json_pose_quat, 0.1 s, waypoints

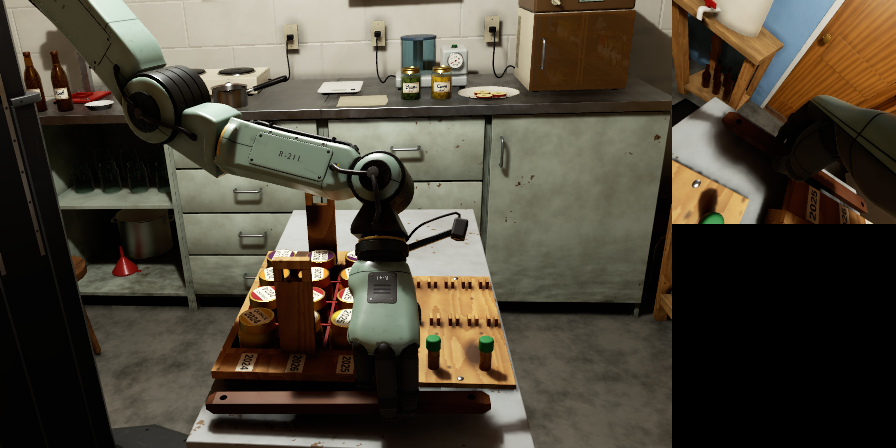R 739 -128 43, 0 0 -100, 31 -95 0, 18, tips 19 37 148, 30 74 150, 8 75 150, -13 50 69. Base. Camera 952 -715 531, -40 83 -38, 91 42 -5
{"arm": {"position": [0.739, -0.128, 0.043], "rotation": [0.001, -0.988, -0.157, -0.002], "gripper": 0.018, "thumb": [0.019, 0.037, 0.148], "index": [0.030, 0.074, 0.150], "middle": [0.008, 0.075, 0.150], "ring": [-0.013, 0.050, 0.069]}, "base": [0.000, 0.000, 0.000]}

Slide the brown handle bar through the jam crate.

{"arm": {"position": [0.739, -0.128, 0.136], "rotation": [-0.003, -0.987, -0.162, 0.001], "gripper": 0.004, "thumb": [0.022, 0.065, 0.138], "index": [0.028, 0.059, 0.145], "middle": [0.007, 0.062, 0.143], "ring": [-0.013, 0.051, 0.067]}}
